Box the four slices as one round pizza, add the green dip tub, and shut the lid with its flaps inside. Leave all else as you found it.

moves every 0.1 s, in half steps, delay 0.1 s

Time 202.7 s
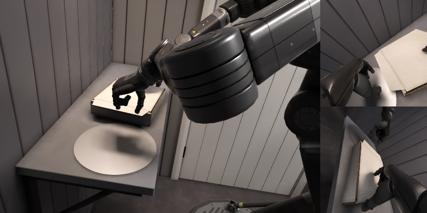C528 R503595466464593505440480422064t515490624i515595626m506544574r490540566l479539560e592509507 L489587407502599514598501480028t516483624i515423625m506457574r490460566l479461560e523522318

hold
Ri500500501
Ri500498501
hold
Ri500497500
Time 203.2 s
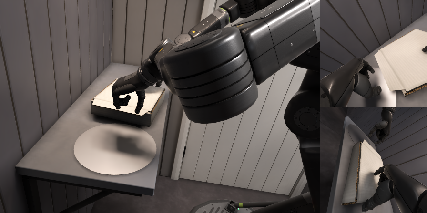C528 R503595466464593505440480422064t515490624i515595626m506544574r490540566l479539560e592509507 L489587407502599514598501480028t516483624i515423625m506457574r490460566l479461560e523522318

R503500500 L505500514491500502500
L509506537481502506500
Ri501498501 L511512549478504506500
Rt501501500 L509516537484504506500
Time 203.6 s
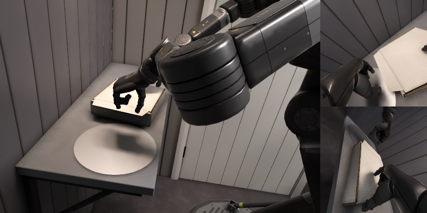C528 R503595465463593505440480422064t515490624i515594626m506544574r490540566l479539560e592509507 L489588412500600506598501479028t516483624i515423625m506457574r490460566l479461560e521529327

Ri501497501 L506520519491502502500
L504524505
L504526499
L503526497
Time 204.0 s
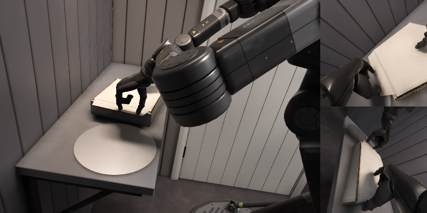C528 R503595466463593505440480422063t515491624i516594627m506544574r490540566l479539560e592509507 L489593415499600501597501478028t516483624i515423625m506457574r490460566l479461560e521533331

L503530500
L503534500498500501500t498501500
L504538499
L506542498
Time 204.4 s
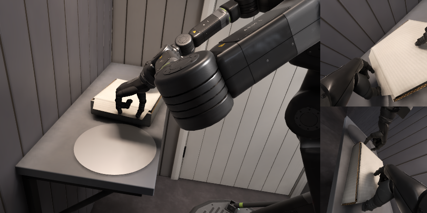C528 R503595465463593504440480422063t515491624i515595626m506544574r490540566l479539560e592509507 L489596415499600500597501478028t513483624i514423625m506457574r490460566l479461560e521534331

Ri501498500 L508536501t502500501i501500501
L506510510t504500501
L508494515i502501500
L507490518i502501500
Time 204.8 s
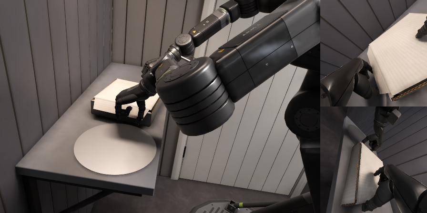C528 R503595466463593504440480422064t515490623i515593626m506544574r490540566l479539560e592509508 L489601415499600500598501478029t513484625i514422626m506457574r490460566l479461560e522536332

R506502498498500501500t500501501i502499501 L508486515t504499500i502501500
R507498496492500507500 L508480512t505499500
R509494495487500509500t502505502 L506474510
R510492496484498512500t504509503 L507472508e491488502
